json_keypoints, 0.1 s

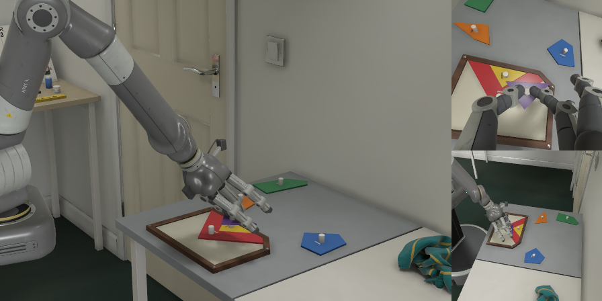R 587 -51 94, 58 12 -81, 36 -92 12, 8, tips 0 -16 175, 30 94 176, 0 15 177, -30 95 176. Camera -61 -1603 812, 36 88 -32, 93 -38 0
{"arm": {"points": [517.7, -65.8, 190.7, 582.0, -38.2, 92.3, 592.1, -64.1, 95.6], "thumb": [0.0, -15.9, 175.3], "index": [30.3, 93.5, 176.5], "middle": [0.0, 15.4, 177.5], "ring": [-30.3, 94.7, 176.4]}}

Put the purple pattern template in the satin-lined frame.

{"arm": {"points": [518.3, -65.5, 190.2, 579.8, -30.4, 92.8, 589.9, -47.6, 95.0], "thumb": [0.0, 5.0, 165.3], "index": [30.3, 94.1, 175.9], "middle": [0.0, -17.5, 160.5], "ring": [-30.3, 93.7, 176.4]}}
